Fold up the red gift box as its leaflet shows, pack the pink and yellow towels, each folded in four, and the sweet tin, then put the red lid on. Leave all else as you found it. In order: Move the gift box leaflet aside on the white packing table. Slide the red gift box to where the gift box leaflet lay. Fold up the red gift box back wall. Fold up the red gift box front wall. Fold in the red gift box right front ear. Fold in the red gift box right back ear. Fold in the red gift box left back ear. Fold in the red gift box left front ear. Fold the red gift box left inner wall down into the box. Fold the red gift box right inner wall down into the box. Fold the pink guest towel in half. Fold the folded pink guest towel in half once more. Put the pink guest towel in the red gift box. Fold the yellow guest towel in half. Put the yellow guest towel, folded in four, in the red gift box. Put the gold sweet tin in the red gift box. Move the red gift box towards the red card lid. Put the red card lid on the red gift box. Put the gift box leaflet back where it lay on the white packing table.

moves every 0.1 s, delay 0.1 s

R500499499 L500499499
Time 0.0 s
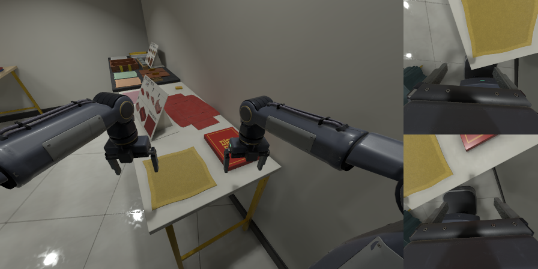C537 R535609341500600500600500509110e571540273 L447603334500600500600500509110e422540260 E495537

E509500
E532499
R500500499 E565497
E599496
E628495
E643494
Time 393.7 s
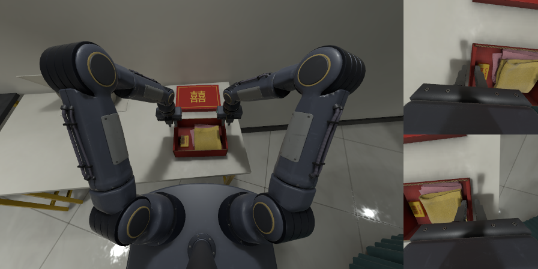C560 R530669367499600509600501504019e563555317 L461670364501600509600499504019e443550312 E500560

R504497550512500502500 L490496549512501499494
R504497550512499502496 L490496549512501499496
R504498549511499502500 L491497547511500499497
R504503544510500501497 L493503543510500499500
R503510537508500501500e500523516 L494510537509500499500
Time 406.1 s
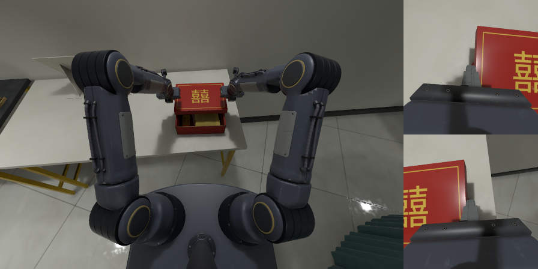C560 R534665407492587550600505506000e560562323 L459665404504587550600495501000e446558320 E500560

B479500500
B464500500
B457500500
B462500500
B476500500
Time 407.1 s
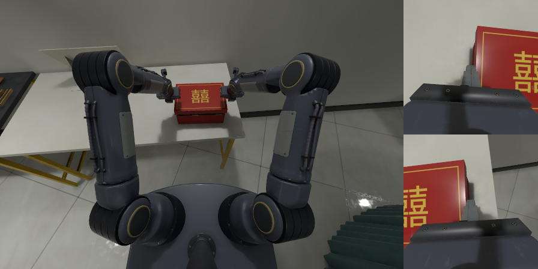C560 R534666407492587549600505506000e560562322 L459666404504587550600495501000e446558320 E500560

R496498497
hold
hold
hold
R495501499 L504500500
R495503499 L504502500
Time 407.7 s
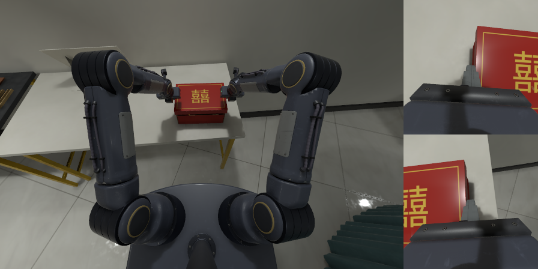C560 R534665407492587550600505506000e560562323 L459665404504587550600495501000e446558320 E500560

R495504499 L504504500
R496504499 L504504501
R496504500 L504504501
R496504500 L504503500
L504501500
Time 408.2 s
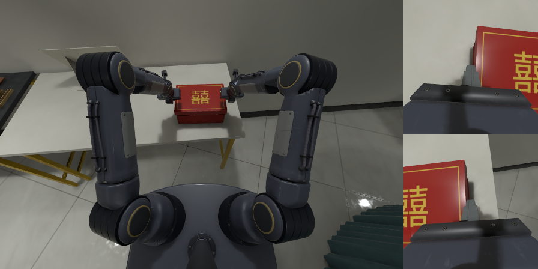C560 R534668407492587549600505506000e559563324 L459668404504587550600495501000e447559321 E500560

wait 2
L504499499
hold
R496501499 L504500499
R496503499 L504502499
R496504499 L504503499
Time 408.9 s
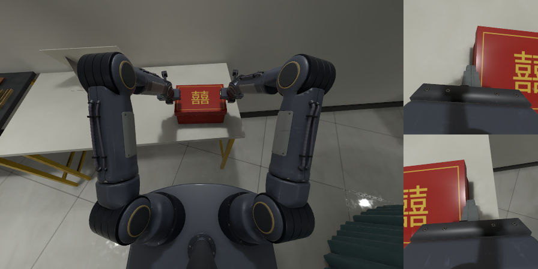C560 R534669407492587550600505506000e559563324 L459669404504587550600495501000e447560322 E500560

R496503498 L504503499
R496503498 L504502499
R496503499 L504503499
R496503499 L504503499
R496502499 L504503500
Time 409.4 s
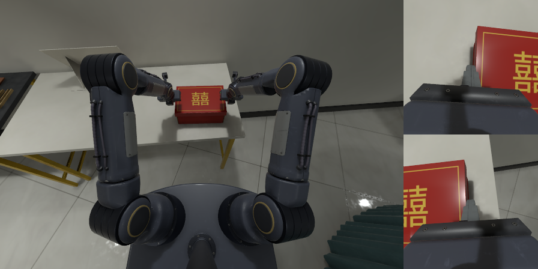C560 R534671407492587549600505506000e558565325 L459671404504587550600495501000e447561323 E500560

R496503499 L504503499
R496503499 L504503499
hold
hold
hold
R496501499 L504500499
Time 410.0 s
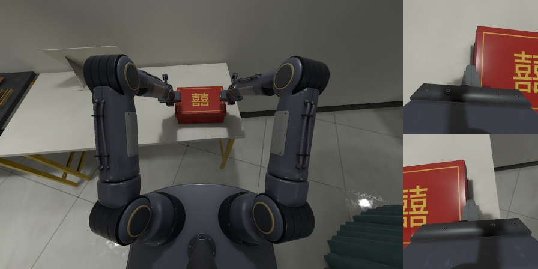C560 R534672407492587550600505506000e557566326 L459672404504587550600495501000e448562323 E500560

R496502499 L504502500
R496503499 L504503500
R496503499 L504503499
R496503498 L504503499
R496503498 L504503499
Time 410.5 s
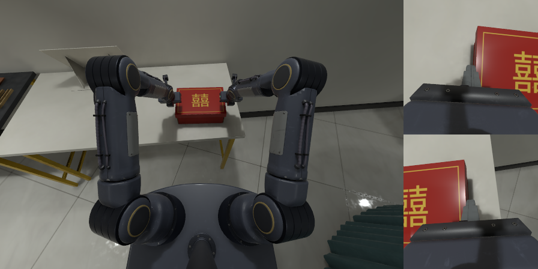C560 R534674407492587549600505506000e557566326 L459674404504587550600495501000e448563324 E500560

R495502499 L504503499
R495503499 L504502499
R495503499 L504502499
R496503499 L504503499
R495502499 L504503499
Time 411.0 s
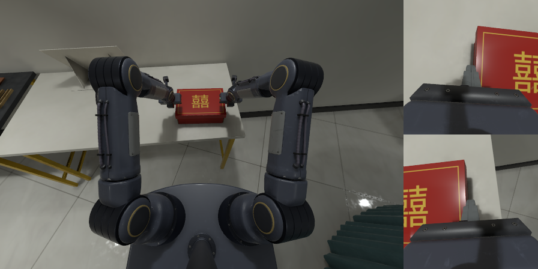C560 R534676407492587549600505506000e556567327 L459676404504587550600495501000e449564325 E500560

R495502499 L504503499
R495502499 L504503499500501499500
hold
hold
R498501499 L501502499
